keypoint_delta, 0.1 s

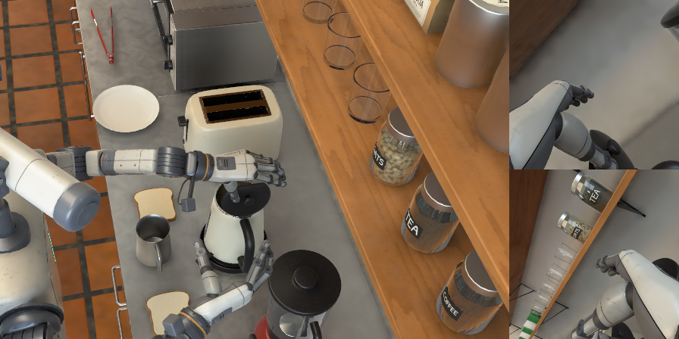R 52 1024 668, 0 -18 98, 100 -3 -1, 96, tips 15 -12 123, 21 106 124, 4 106 125, -13 107 122, -28 104 102. L 119 1237 961, 54 83 15, -83 55 -5, 96, tips 15 12 123, 21 -106 124, 4 -106 125, -13 -107 121, -27 -102 104. Camera 1569, 7 77 63, 100 -9 0

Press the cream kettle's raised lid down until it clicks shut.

R500500500 L496502516t500500500i500500500m500500500l499498499
